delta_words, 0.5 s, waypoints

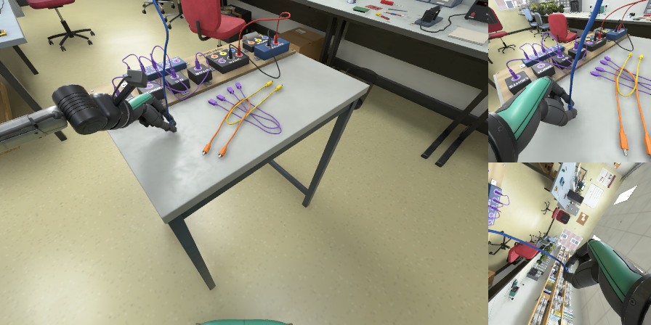R -161 -68 481, 29 23 93, -96 0 29, 0, tips 14 36 124, 16 58 125, 7 45 63, -10 43 56, -22 42 51. L -187 372 436, 49 85 19, 26 6 -96, 0, tips 15 -35 124, 16 -56 126, 6 -43 74, -10 -40 65, -22 -39 59. Base. Head 0 40. Camera 401, 0 77 64, 100 0 0

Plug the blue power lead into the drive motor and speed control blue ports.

R right 7 down 1 tipaway 0 close 1t501506498i501494498m500500500r500500500l500500500 L up 4 near 1t501490498i501508497m500500495r500500495l501500496 B500500500 E501500
